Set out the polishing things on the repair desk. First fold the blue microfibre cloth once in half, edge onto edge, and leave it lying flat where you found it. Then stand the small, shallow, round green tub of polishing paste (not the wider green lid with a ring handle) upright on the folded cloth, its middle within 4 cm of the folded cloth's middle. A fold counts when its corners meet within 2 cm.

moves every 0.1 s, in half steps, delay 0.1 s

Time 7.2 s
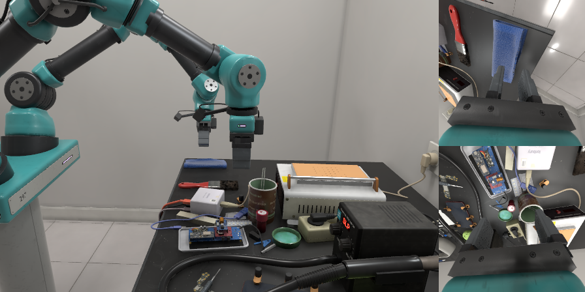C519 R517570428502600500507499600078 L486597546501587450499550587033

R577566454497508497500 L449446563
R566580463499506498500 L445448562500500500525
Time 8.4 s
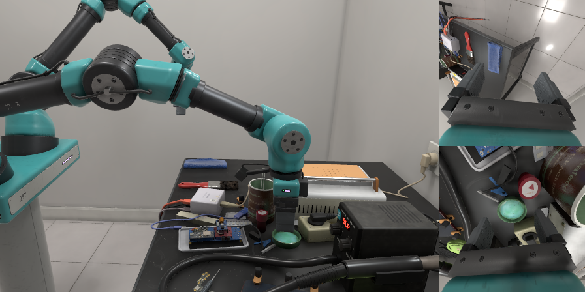C519 R540600417504600500514500599078 L462572575500587450499550587094

R502502499
R506506498
R512514498
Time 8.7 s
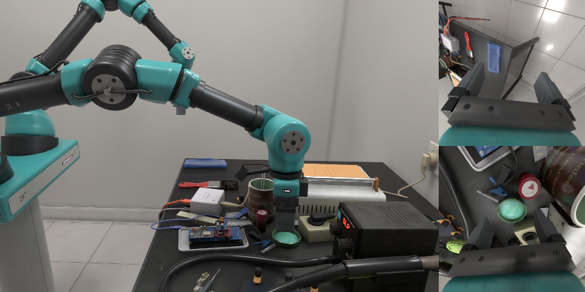C519 R540600416504600500513500599078 L462572575500587450499550587094

R510528499
R507538499
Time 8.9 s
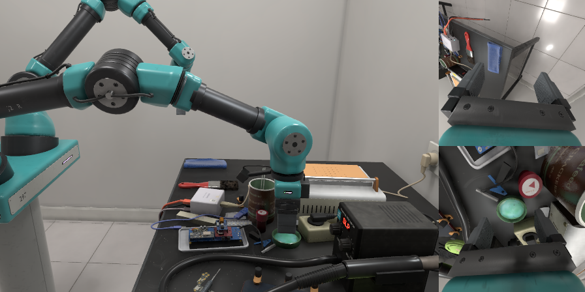C519 R541601416504600500513500599078 L462572575500587450499550587094

R504542499
R502538499
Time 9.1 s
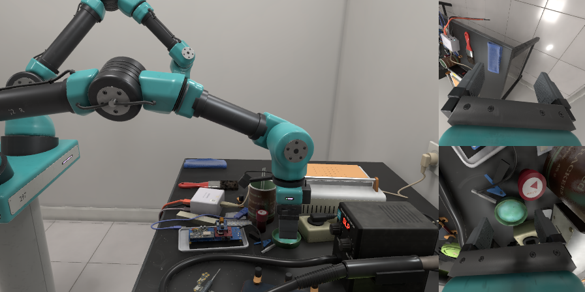C519 R542605416504600500514500599078 L462572574500587450499550587094

R500532500
R500520500
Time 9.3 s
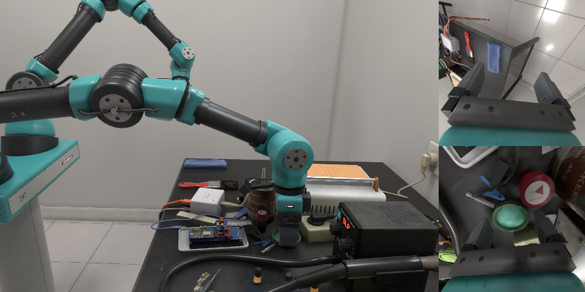C519 R542610416504600500514500599078 L462572574500587450499550587094

R500512500
hold
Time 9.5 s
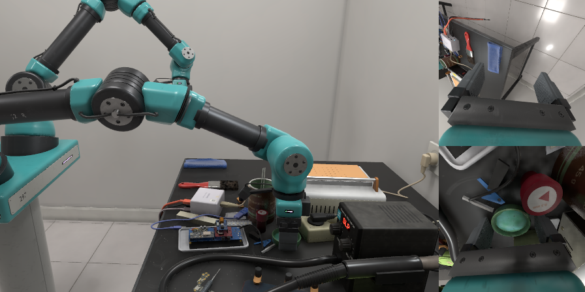C519 R542612416504600500514500599078 L462572574500587450499550587094

hold
R501500502500500500485
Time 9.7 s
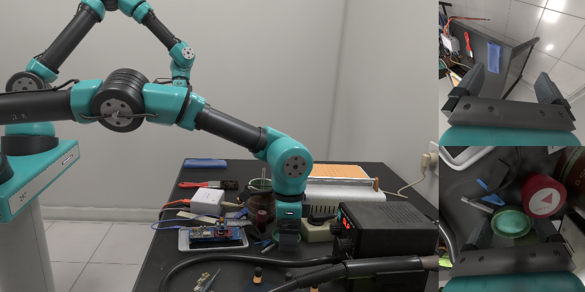C519 R542613416504600500514500599078 L462572574500587450499550587094

hold
hold
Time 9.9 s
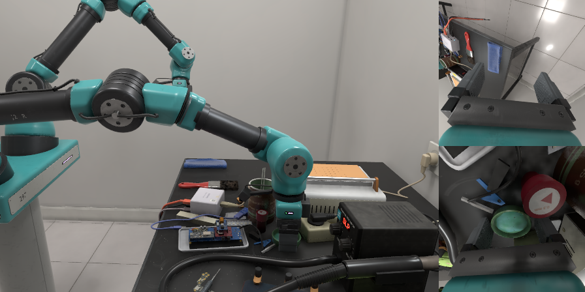C519 R542613416504600500514500599076 L462572574500587450499550587094

R500498500
hold
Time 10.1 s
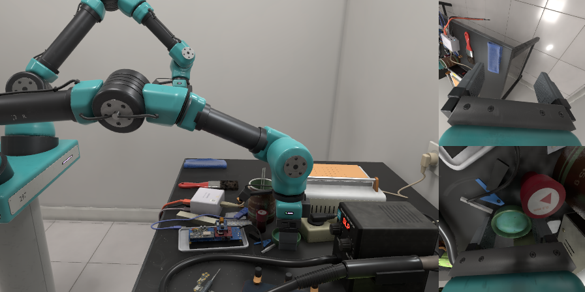C519 R542613416504600500514500599066 L462572574500587450499550587094

hold
hold
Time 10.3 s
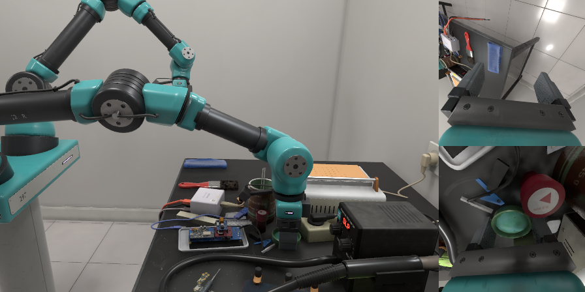C519 R542613416504600500514500599066 L462572574500587450499550587094

R497484500
R494464499
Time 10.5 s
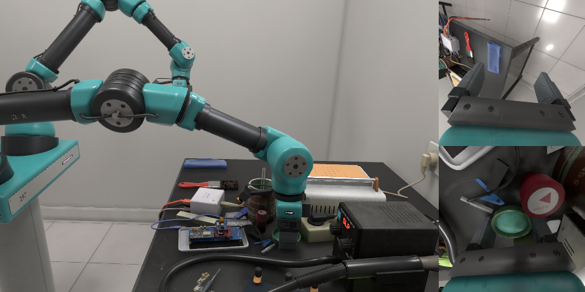C519 R542612416504600500514500599066 L462572574500587450499550587094

R493432501
R488408502
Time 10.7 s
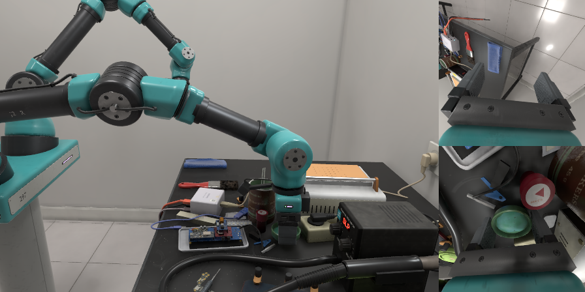C519 R541607416504600500513500599066 L462572574500587450499550587094

R485392504
R482394513
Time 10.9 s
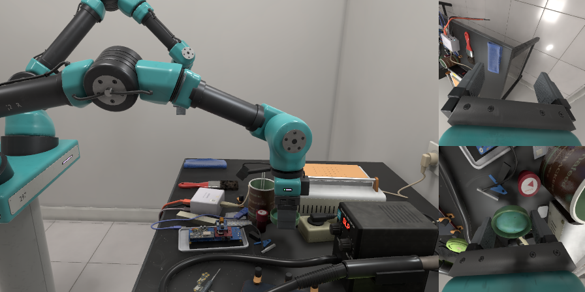C519 R540596416504600499514500599066 L462572574500587450499550587094

R474404535
R466422557500500500500
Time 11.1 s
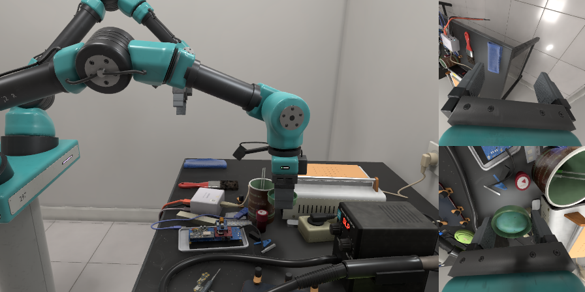C519 R538585418504600500514500599066 L462572575500587450499550587094

R460448583
R457476595
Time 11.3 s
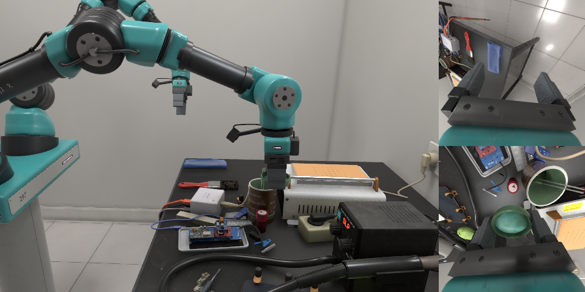C519 R534577426505600499514500599066 L462572575500587450499550587094

R457494601
R458500603
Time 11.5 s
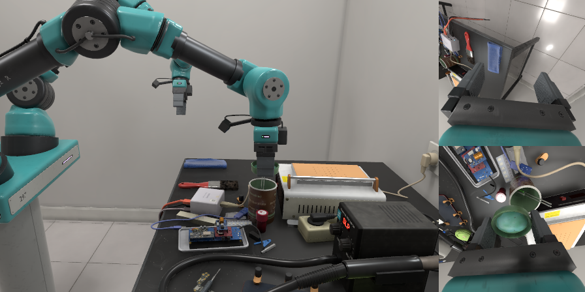C519 R529576437504600499514500599066 L462572574500587450499550587094

R458504605
R458502603
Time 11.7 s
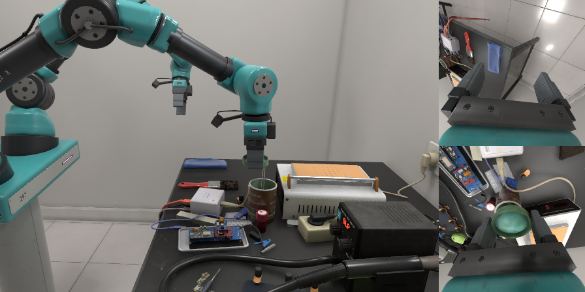C519 R524576448504600499514500599066 L462572574500587450499550587094

R457504601
R458504603
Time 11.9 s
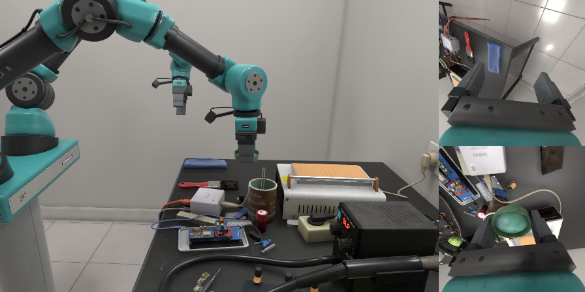C519 R519576459504600499514500599066 L462572574500587450499550587094

R458502603
R458502603
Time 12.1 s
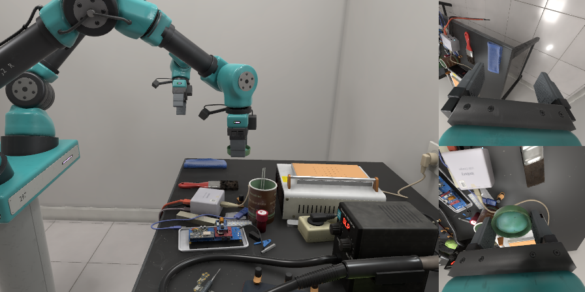C519 R515577470504600499514500599066 L462572574500587450499550587094

R458502603
R458504603
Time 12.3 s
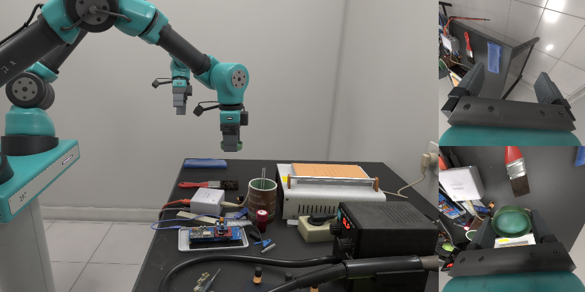C519 R510577482504600499514500599066 L462572574500587450499550587094

R458510603
R457520601
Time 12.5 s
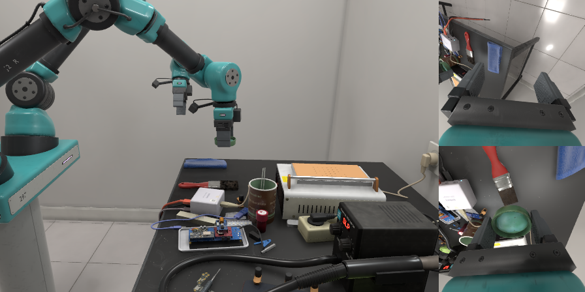C519 R505578493504600499514500599066 L462572574500587450499550587094

R458530597
R460542593
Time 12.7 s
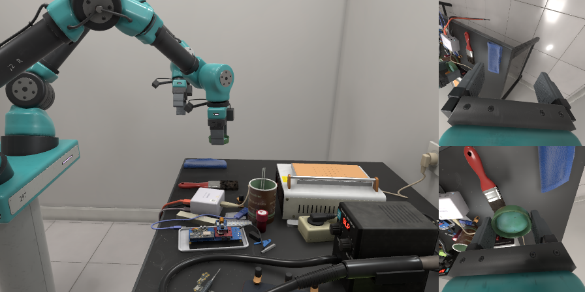C519 R500580504504600499514500599066 L462572574500587450499550587094

R462556586
R464566582
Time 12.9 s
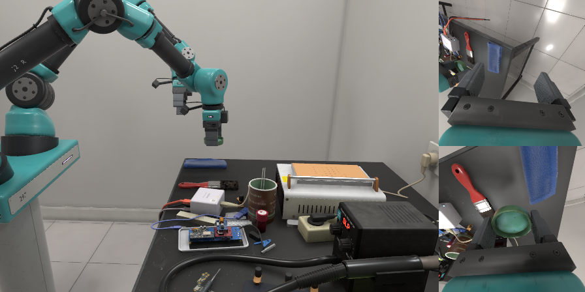C519 R495587516504600499514500599066 L462572574500587450499550587094

R468574571
R473574561
